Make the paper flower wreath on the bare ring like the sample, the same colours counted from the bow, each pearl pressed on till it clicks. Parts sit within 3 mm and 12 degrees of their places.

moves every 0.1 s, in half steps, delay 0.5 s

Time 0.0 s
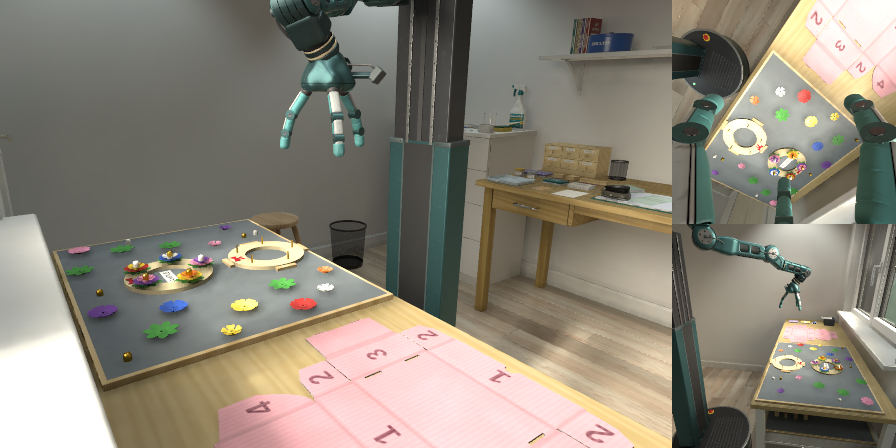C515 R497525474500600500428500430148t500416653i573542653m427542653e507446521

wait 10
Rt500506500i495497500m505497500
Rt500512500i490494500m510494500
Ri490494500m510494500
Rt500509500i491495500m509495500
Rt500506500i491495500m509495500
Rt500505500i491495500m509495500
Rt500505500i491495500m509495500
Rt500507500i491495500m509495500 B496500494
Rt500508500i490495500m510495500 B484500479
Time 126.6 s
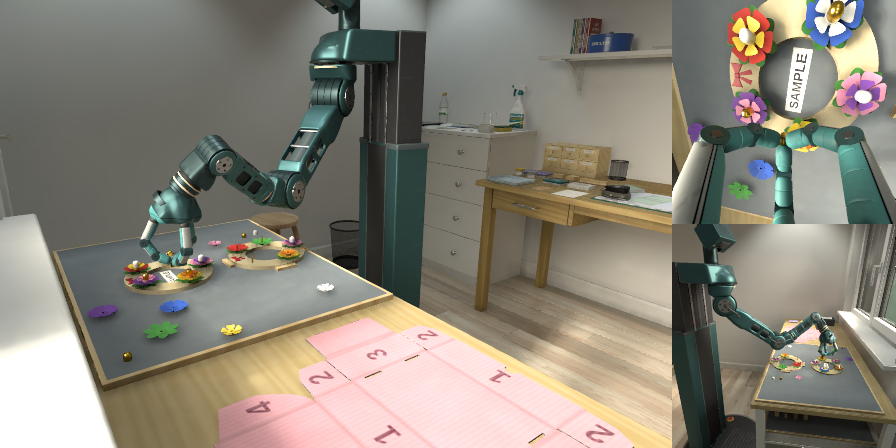C515 R419588483490599493598511518007t500487637i510506637m490506637e469562544

R525528508
R508528502
R500526500
R500518500
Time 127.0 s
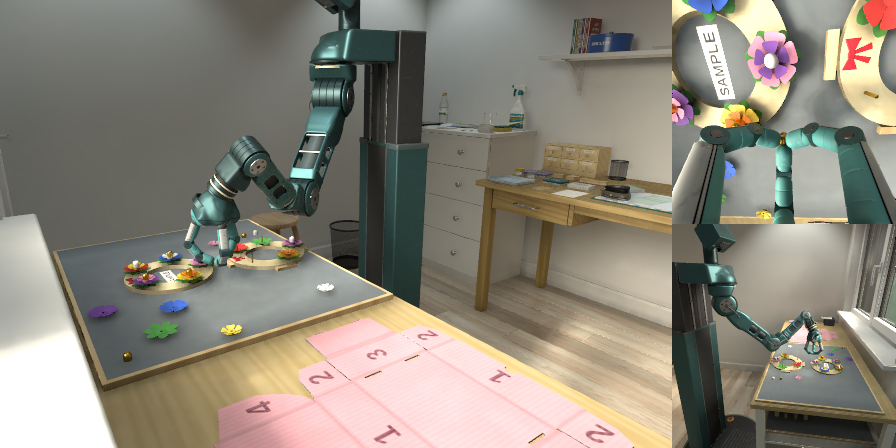C515 R440591490497600498600503499007t500487637i510506637m490506637e478567545

R500510500
hold
hold
hold
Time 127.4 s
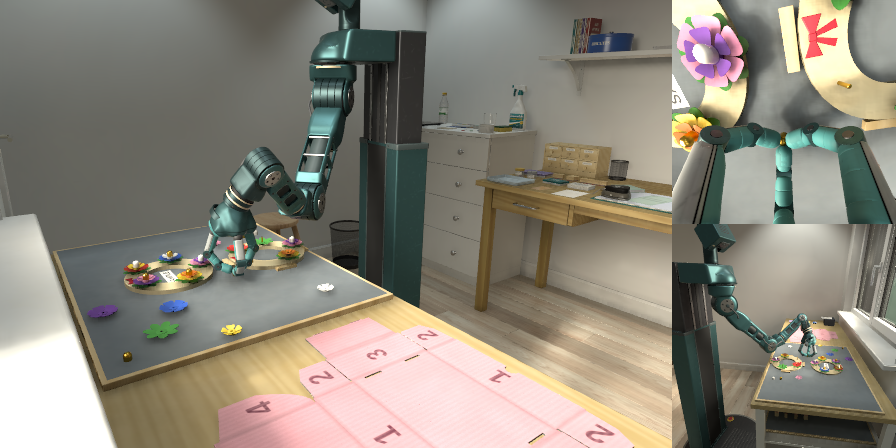C515 R446597492500600500600500492007t500487637i510506637m490506637e481570547

Ri499499500m501499500
Rt500500501i499500500m500500501
Rt500499500i501500500m499501500
Rt500498500i502501500m498501500
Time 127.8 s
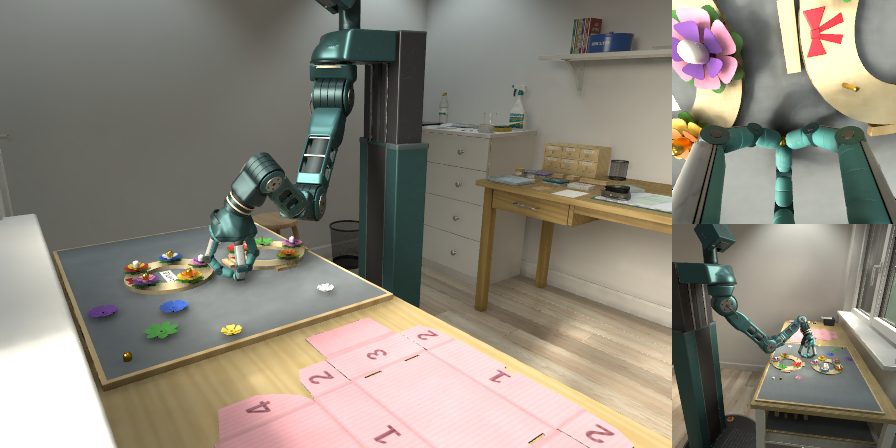C515 R447599492500600500600500492007t500487636i510506636m490506637e481571548

Rt500497500i503501500m497501500
Rt500496500i503502500m497502500
Rt500495500i505503500m495503500
Rt500497501i504502500
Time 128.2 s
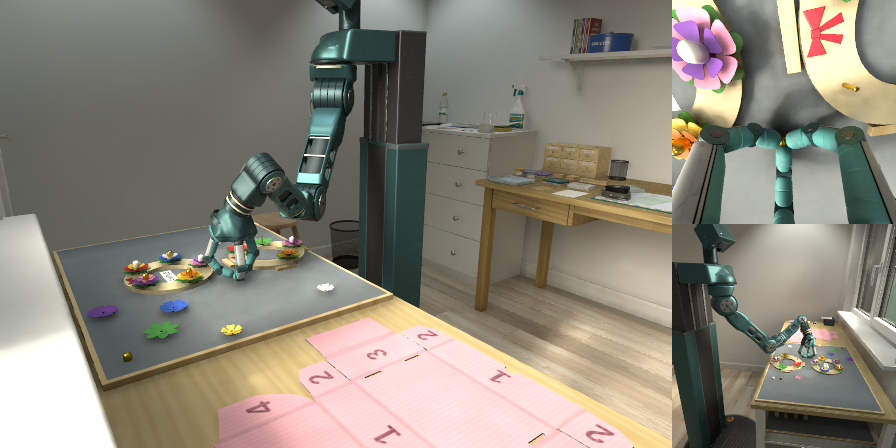C515 R447599492500600500600500492008t500487636i510506637m490506637e481571548

hold
hold
hold
hold
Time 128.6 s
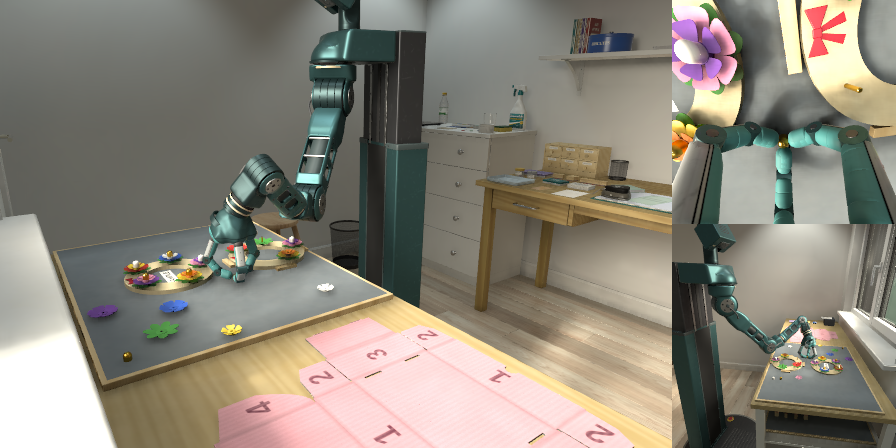C515 R446600492500600500600500492014t500483636i513508636m487507637e481571548

Rt500506500i496497500m505497500
R500498500
Rt500506500
Rt500505500i495497500m505497500
Rt500505500m505497500
Rt500500499i499499499m501499499
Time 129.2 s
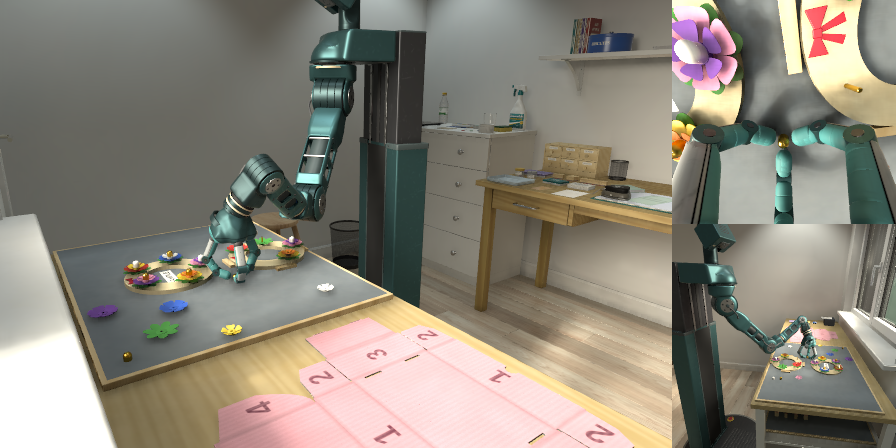C515 R446600492500600500600500492021t500481637i516509637m484509637e481571548

Rt500501497i497498496m504498496
Rt500503496i494497495m506497494
R498500499t500505496i493496495m507496494
R500496500
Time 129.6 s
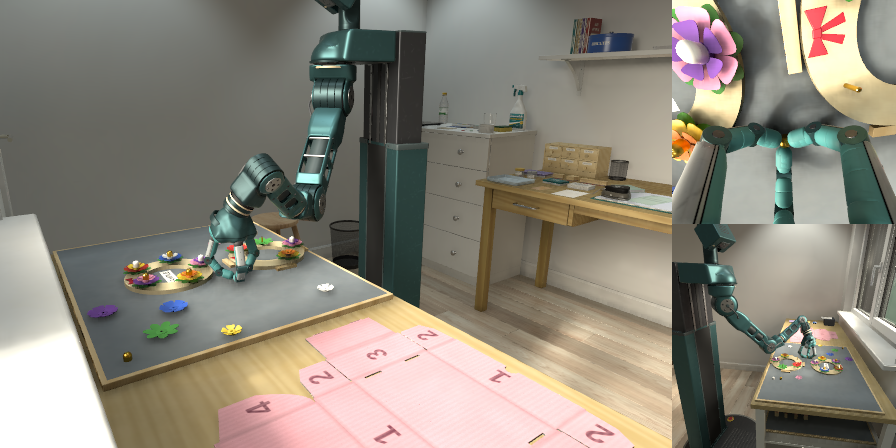C515 R446600492500600500600500492009t500488637i512507637m489507637e481571548

R500490500
R500488500
R500490500
R500496500
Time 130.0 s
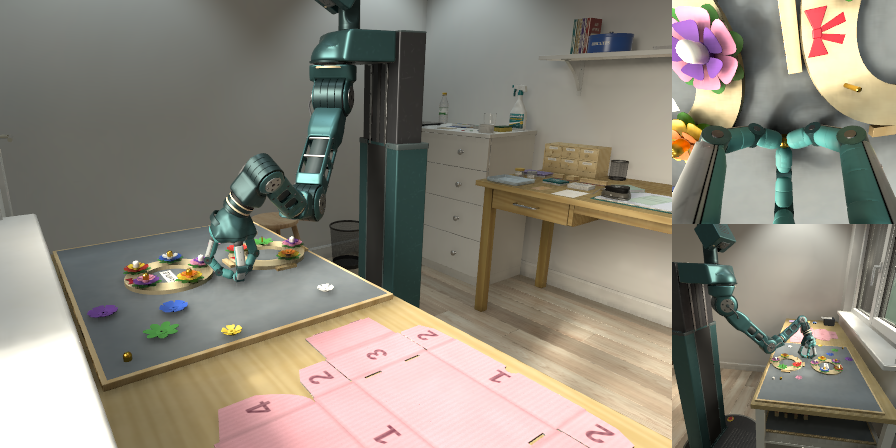C515 R446600492500600500600500492008t500488636i511506636m490506636e481571548

hold
hold
R500496500
R500482500e500482500
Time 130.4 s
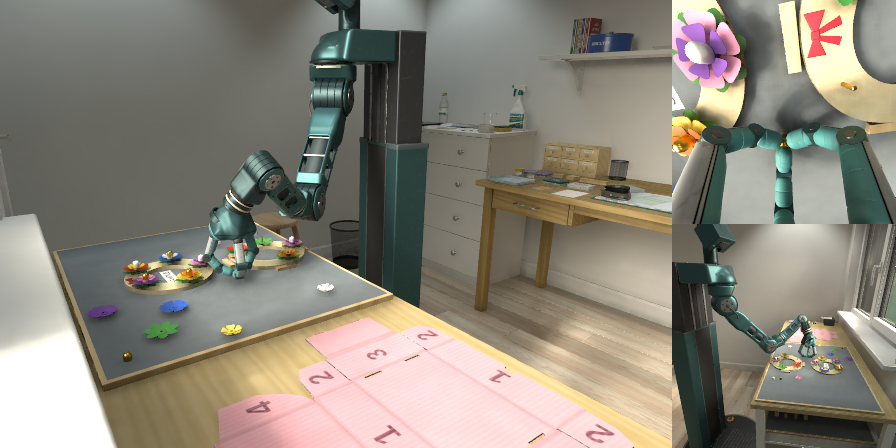C515 R446598492500600500600500492007t500488636i511506636m490506636e481570547

R500464500e500464500
R500452500e500452500
R499454502e500452500
R499460502e499456502
R500474500e500470500
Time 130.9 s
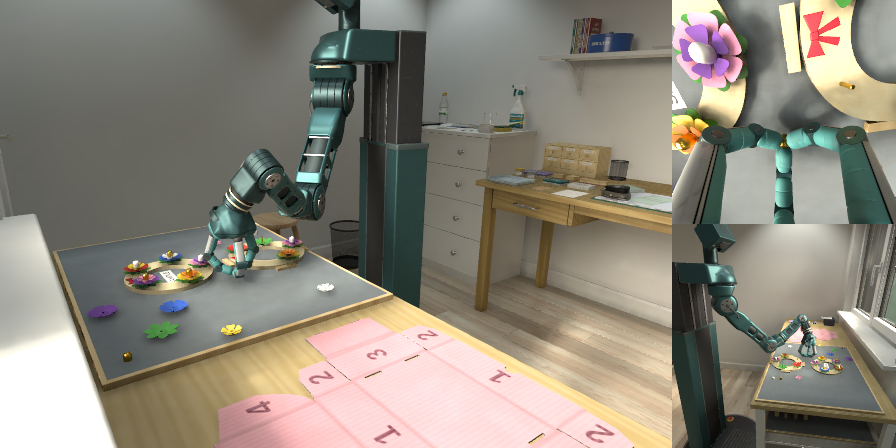C515 R446597492500600500600500492007t500488636i511506636m490506636e481570547

hold
hold
hold
hold
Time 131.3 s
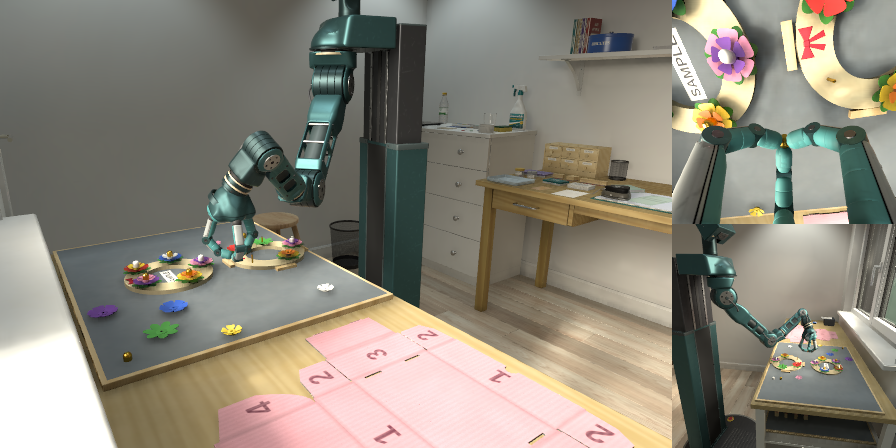C515 R446587492500600500600500492007t500488636i511506636m490506636e481561547

hold
R510500514500494500500
R525502527500484500500
R543504545500472500500
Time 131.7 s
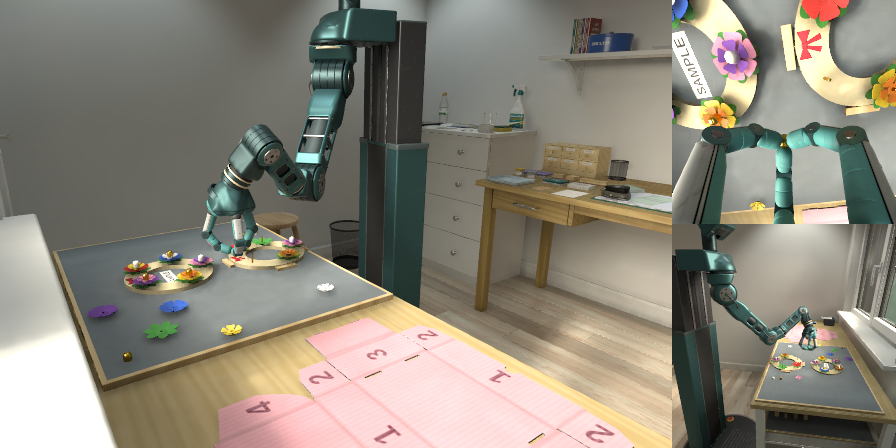C515 R446585492500600500600500492007t500488636i511506636m490506636e481558547

R555504557500464500500
R562504563500462500500
R564504564501460498500
R562506563503460499500
R558506562503462499500
